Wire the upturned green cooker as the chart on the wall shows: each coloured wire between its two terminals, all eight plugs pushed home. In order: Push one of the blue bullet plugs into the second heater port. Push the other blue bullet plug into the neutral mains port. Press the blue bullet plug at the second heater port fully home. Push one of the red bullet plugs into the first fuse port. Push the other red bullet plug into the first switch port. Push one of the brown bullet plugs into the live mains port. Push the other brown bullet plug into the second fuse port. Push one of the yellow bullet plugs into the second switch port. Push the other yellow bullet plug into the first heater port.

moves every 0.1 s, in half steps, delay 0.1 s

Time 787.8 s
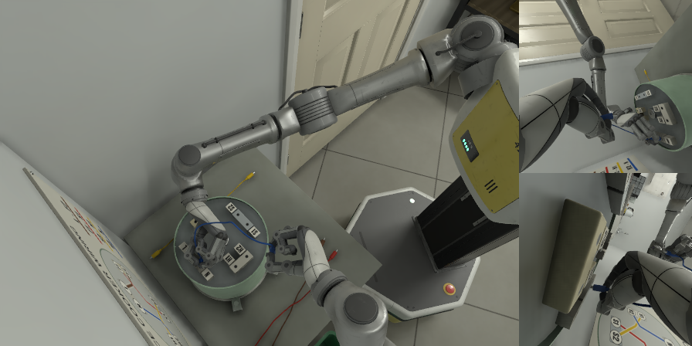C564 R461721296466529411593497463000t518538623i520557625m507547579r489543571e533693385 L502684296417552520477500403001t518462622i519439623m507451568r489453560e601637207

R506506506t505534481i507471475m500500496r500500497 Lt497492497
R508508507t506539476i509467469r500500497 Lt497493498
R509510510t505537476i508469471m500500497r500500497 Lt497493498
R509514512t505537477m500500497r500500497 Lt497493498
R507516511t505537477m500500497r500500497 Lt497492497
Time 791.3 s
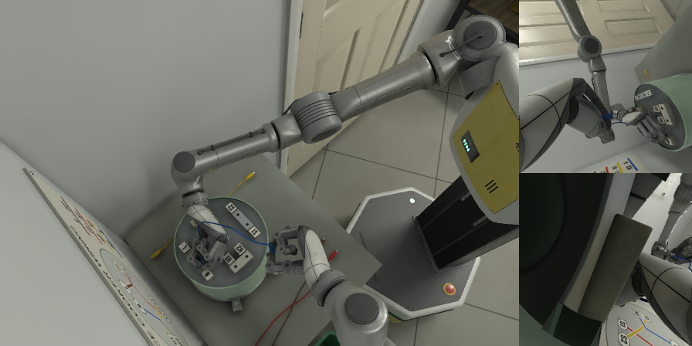C564 R461725296465529411593497463000t519544621i520555621m507548569r489545563e534692379 L503683296417552520477500403000t518462622i519439623m507451568r489453560e601637207

R511458510508500496500r500499506 Lt497493497
R515450512510500495500i498511501m500501506 Lt497493498
R517454512512500496500 Lt497493498
R512462513513500494500 Lt497493498
R509472512510498495500 Lt497493497
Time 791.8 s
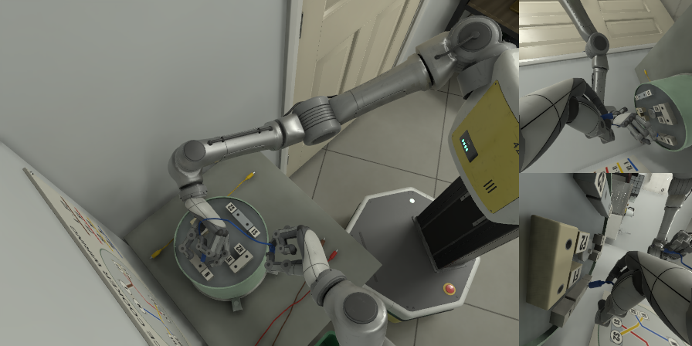C564 R463716299466540415593497462022t515524622i517578624m507547580r489544571e535698383 L503683296417552520477500403000t518462622i519439623m507451568r489453560e601636207

R505480508507498498500 Lt497493497
R504488506503500499500 Lt497493498
Lt497493498
R505498504500500500500 Lt497493498
Lt497493497
